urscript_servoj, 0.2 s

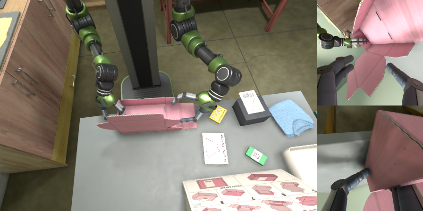R joints -20 -16 110 -37 -67 -53, 491 -122 34, 62 32 -72, -18 95 26, 3, tips 0 -8 141, 12 14 143, -12 12 146. L joints 18 5 97 41 -82 -134, 527 162 134, 2 -92 -38, 71 29 -65, 75, tips 0 47 146, 12 -45 147, -12 -45 147. Torso joints 659. Base. Camera 843 67 819, -46 1 -89, 12 99 -5
servoj([-0.3528, -0.2835, 1.9114, -0.6399, -1.1701, -0.9320]) # right
rq_move(248) # right
set_thumb([0.000, -0.008, 0.141]) # right
set_index([0.012, 0.014, 0.143]) # right
set_middle([-0.012, 0.012, 0.146]) # right
servoj([0.3136, 0.0818, 1.7002, 0.7074, -1.4369, -2.3314]) # left
rq_move(104) # left
set_thumb([0.000, 0.047, 0.146]) # left
set_index([0.012, -0.045, 0.147]) # left
set_middle([-0.012, -0.045, 0.147]) # left
set_torso([0.659])
set_base([0.000, 0.000, 0.0000])

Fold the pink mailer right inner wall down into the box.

servoj([-0.3539, -0.2795, 1.8948, -0.6366, -1.1685, -0.9303]) # right
rq_move(255) # right
set_thumb([0.000, 0.012, 0.131]) # right
set_index([0.012, 0.002, 0.138]) # right
set_middle([-0.012, -0.011, 0.135]) # right
servoj([0.3464, 0.2088, 1.4546, 0.9084, -1.4442, -2.5786]) # left
set_thumb([0.000, 0.046, 0.146]) # left
set_index([0.012, -0.046, 0.147]) # left
